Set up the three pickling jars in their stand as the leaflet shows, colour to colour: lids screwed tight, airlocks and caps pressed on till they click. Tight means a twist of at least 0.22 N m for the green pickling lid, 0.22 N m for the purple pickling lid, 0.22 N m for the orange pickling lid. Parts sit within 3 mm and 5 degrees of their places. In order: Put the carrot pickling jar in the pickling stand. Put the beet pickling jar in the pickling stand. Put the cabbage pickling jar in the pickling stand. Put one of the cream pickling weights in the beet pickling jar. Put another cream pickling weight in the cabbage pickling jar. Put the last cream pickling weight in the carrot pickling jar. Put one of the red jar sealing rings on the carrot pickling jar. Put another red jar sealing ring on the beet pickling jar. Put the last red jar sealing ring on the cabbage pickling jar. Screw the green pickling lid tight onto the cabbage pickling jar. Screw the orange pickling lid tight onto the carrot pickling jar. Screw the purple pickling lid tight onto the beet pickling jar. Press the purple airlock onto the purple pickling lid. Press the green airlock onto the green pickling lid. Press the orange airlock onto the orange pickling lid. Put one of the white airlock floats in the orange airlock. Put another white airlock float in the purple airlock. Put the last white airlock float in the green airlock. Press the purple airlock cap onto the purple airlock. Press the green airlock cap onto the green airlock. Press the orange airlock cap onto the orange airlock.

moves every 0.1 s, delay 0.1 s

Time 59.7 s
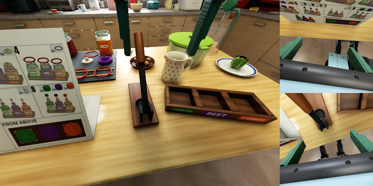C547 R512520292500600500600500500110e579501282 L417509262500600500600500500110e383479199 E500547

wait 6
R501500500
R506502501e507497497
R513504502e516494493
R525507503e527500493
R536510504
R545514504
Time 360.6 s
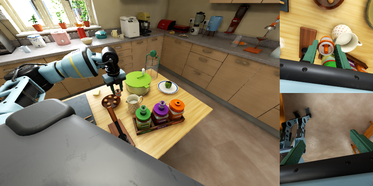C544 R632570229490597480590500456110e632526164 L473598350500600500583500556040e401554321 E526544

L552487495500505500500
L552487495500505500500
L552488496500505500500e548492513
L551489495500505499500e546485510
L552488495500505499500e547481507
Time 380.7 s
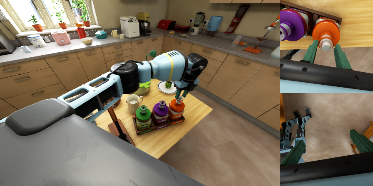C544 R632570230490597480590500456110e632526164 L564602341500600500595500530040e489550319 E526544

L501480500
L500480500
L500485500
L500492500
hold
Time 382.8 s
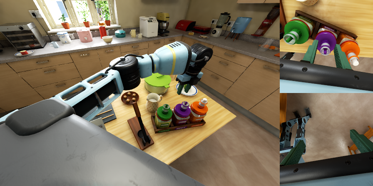C544 R632570230490597480590500456110e632526164 L564593341500600500595500530040e490545319 E526544

hold
L494499499
L485497498500499500500
L471495496500498500500
L459494494500497500500
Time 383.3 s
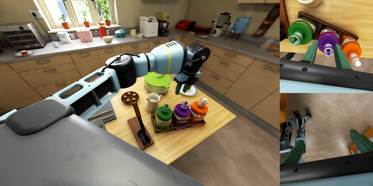C544 R632570230490597480590500456110e632526164 L560592341500600501595500531040e486545321 E526544

L451493493499496500500
L447492492499496500500
L446492492499496501500
L444493492499496501500
L445493492499496501500
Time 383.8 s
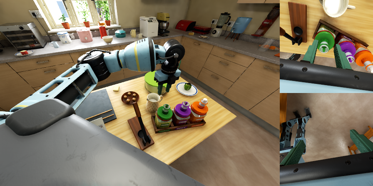C544 R632570230490597480590500456110e632526164 L533588337500600501593499538040e458546332 E526544

L445494492499496500500
L445495491499496500500
L445496492499496501500
L444497492499496501500
L445500492500496501500
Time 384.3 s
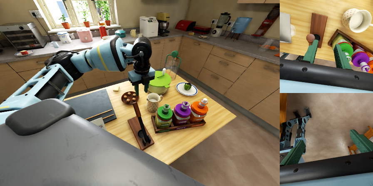C544 R632570230490597480590500456110e632526164 L503585333500600500589499545040e429546332 E526544

L445504492500496501500
L445508492499496500500
L446511492499496500500
L447513492500495501500
L447514493500495501500
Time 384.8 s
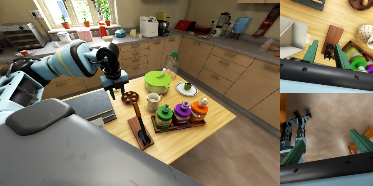C544 R632570230490597480590500456110e632526164 L473589329500600500586499552040e399548320 E526544

L448516493499496500500
L448517493499496500500
L448518492500496500500
L448518492500496500500
L448519493500496501500
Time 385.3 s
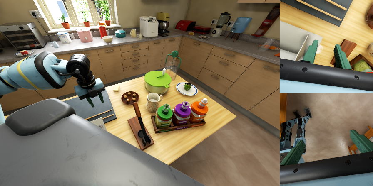C544 R632570230490597480590500456110e632526164 L445598326501600500581500558040e375547297 E526544

L449519493500496501500e477489451
L449518493500496500500e481491451
L448518493501496500500
L448518493501496500500
L448519492500495501500
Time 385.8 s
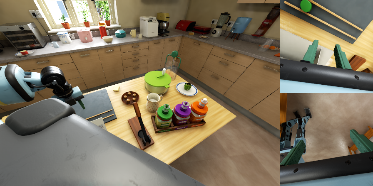C544 R632570230490598480590500456110e632526165 L417609322500600500577500564040e363541270 E526544

L449518493500495501500
L448518493500496500500e498494470
L448518493500496500500e499497473
L448518493501496500500e500498478
L448518493501496500500e500498484
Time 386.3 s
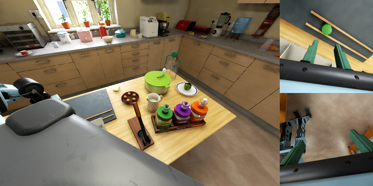C544 R632570229490597480590500456110e632526164 L388619318500600500571500570040e360536252 E526544

L449518493500496500500e500499488
L449519492500496501500e500502493
L448519493500496501500e500504495
L449518493500496500500e499506498
L451518493500496500500e499508502
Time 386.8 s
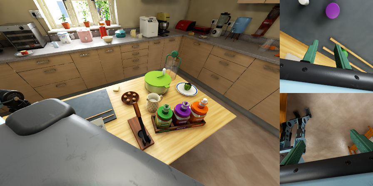C544 R632570230490597480590500456110e632526164 L360629315500600500566500575040e360537246 E526544

L452517493501496501500e499509504
L458515494500496501500e500510504
L467512495500497501500e499509506
L478508497
L487505498500499500500
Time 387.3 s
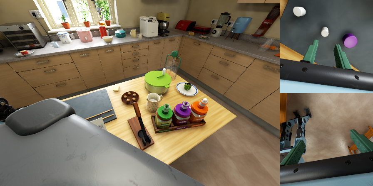C544 R632570230490597480590500456110e632526165 L338638312500600500561500579040e360542248 E526544

L494502499
hold
hold
hold
L498506502
L496511504
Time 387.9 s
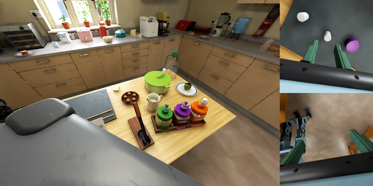C544 R632570230490597480590500456110e632526165 L336638312500600500560500580040e360543249 E526544

L496517504
L497519503
L499516502501500500500
L499511500
L499506499
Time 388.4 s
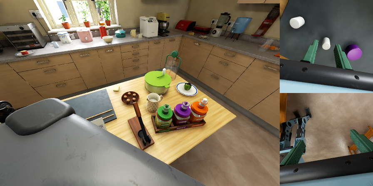C544 R632570230490597480590500456110e632526164 L334646314500600500561500580040e360547255 E526544

hold
L500500500
L500500500500500501473
hold
hold
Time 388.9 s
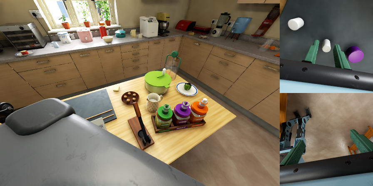C544 R632570230490597480590500456110e632526165 L334648314500600500561500580029e360548255 E526544

hold
hold
hold
L500493500500500499493
L502486500
L509482501500501500500e500493489
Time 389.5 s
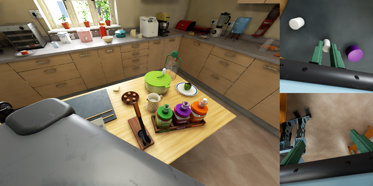C544 R632570230490597480590500456110e632526165 L334646314500600500561499580019e360547255 E526544

L518480502e500490488
L531479503500502500500e500487488
L543479504499504500500e500487490
L548480505499505500500e501488491
L550480505500504500500e501489494
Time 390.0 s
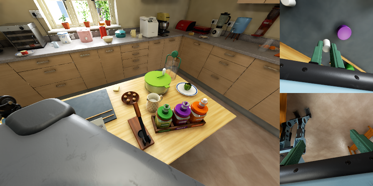C544 R632570230490597480590500456110e632526165 L350635315499600500564500577019e360541248 E526544

L550480504500504499500e501491496
L550480504500505499500e501493499
L550481504499505499500e501496503
L550480505499504499500e500498507
L550480505500504500500e500499510
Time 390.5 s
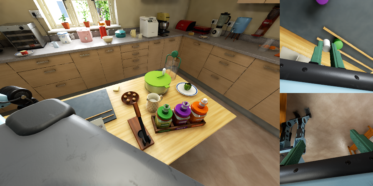C544 R632570229490597480590500456110e632526164 L377624316500600500570500571019e360536246 E526544

L550480505500504500500e499501512
L551481505500505499500e500504518
L551480505500505499500e501505523
L551480504499504500500e501507528
L550480504499504500500e503509533
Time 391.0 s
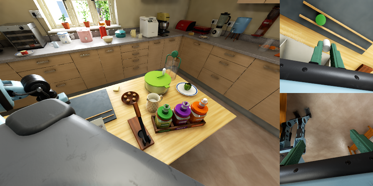C544 R632570230490597480590500456110e632526164 L404613319500600500576500565019e361537255 E526544

L550480505500505499500e506510537
L551480505500505499500
L551480504499504500500
L551480504499504500500
L550480505500505500500
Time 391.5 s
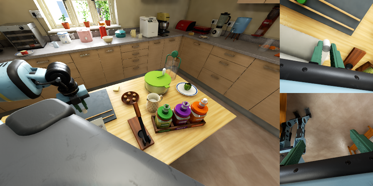C544 R632570230490597480590500456110e632526164 L432601321500600500581500559019e364542276 E526544

L550480505500505500500
L551480504500505500500
L550480504500504499500
L551480505500504499500e544501547
L551482504499505500500
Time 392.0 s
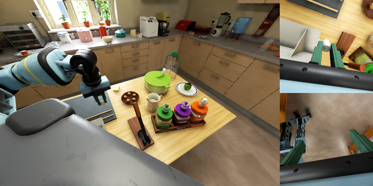C544 R632570230490597480590500456110e632526164 L459590323500600500586500552019e381548305 E526544

L552483505500505500500
L551484504500504500500
L552486505500504500500
L553489505500505499500e551488523
L554494505500505499500e549483517
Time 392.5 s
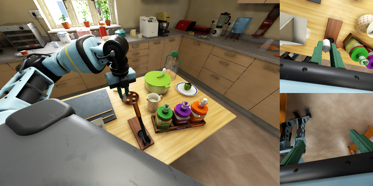C544 R632570230490597480590500456110e632526164 L487581325499600500590501544019e409547325 E526544

L554498505501504499500e551488514
L553502505501504499500e551496510
L553506505500504500500e551501507
L554505505500505499500e551500503
L554509505500505499500
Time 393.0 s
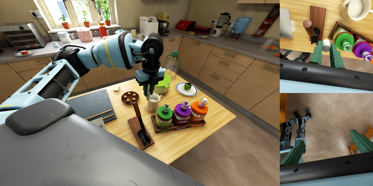C544 R632570230491597480590500456110e632526164 L516582327499600500593501537019e437542333 E526544

L553509505501504499500
L553510505501504499500
L554510505500505499500
L553511506500505499500
L552511506501504499500
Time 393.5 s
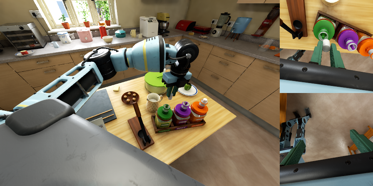C544 R632570230490597480590500456110e632526164 L546586329500600499596501529019e465543330 E526544

L549511505501504499500
L542510504501504499500
L532509504
L520508504500502500500
L511507503
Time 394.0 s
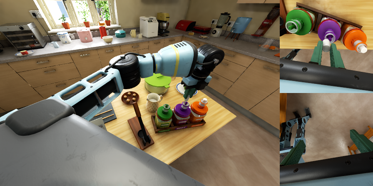C544 R632570230490597480590500456110e632526165 L568591331500600500597500523019e490543319 E526544

L504505502
hold
hold
hold
L500504500
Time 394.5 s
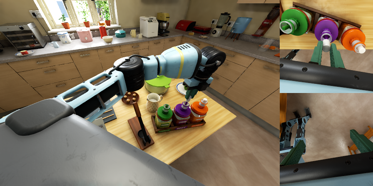C544 R632570230490597480590500456110e632526164 L570593331500600500598500522019e494544316 E526544

L500509500
L500513500
L500514500
L500514500
L500514500
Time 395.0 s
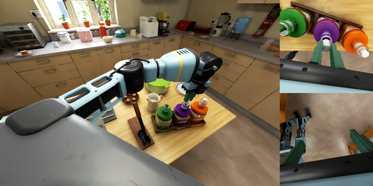C544 R632570230490597480590500456110e632526164 L570598331500600500598500522019e493547316 E526544

L500512500
L500509500
L500505500
hold
hold
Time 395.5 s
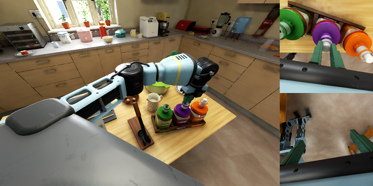C544 R632570230490597480590500456110e632526164 L570603331500600500598500522019e493550316 E526544

L500500500500500500513
hold
hold
hold
L500498500
L500493500
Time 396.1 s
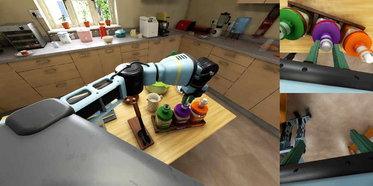C544 R632570230490597480590500456110e632526164 L570603331500600500598500522032e493550316 E526544

L499486500500500500508
L494480499
L486478498500498500500
L471482498500496500500
L457489497500495500500
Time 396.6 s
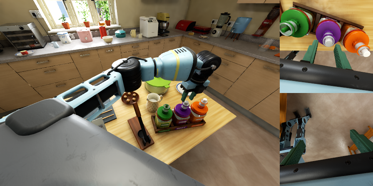C544 R632570230490597480590500456110e632526165 L567595331500600500597500523040e490546319 E526544

L448491496500495500500
L445491496499494500500
L445491496499494500500
L445491495499494501500
L444492495499493501500
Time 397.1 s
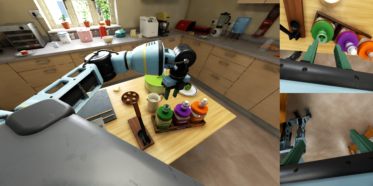C544 R632570230490597480590500456110e632526164 L540590329501600501595499532040e462545331 E526544

L445492495500493501500
L444494495500494501500
L444495496499494501500
L444497496499494500500
L444498495499494500500
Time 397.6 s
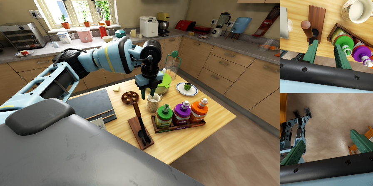C544 R632570230490597480590500456110e632526164 L510586327500600501590499544040e433545332 E526544

L444501495499493501500
L444504495499493501500e444500479
L444508496500494501500e444500474
L445510496500494500500
L446513496499494500500
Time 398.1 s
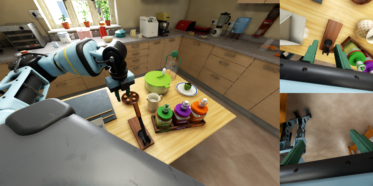C544 R632570230490597480590500456110e632526164 L480587325500600501584499554040e403545322 E526544

L446514496499494501500
L447515496500494501500
L447516495500493500500
L447516495500493500500
L447516494500494501500
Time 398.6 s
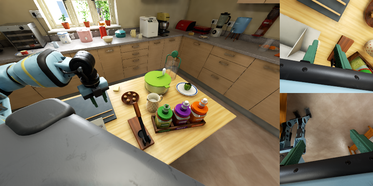C544 R632570230490597480590500456110e632526164 L451595323501600500577499564040e376547299 E526544

L448517494500494501500
L448517494500494500500e478494446
L447516493500494500500e483495446
L447516493500493500500e488493450
L448517492500494500500e492492454
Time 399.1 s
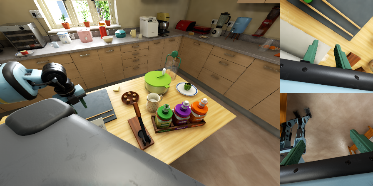C544 R632570230490597480590500456110e632526164 L422604320500600500569500572040e362543269 E526544

L447516493501494500500e495492457
L447517492500494501500e498494463
L448516492500493501500e500495469
L448516493500493500500e501496473
L448516493501494500500e501498478
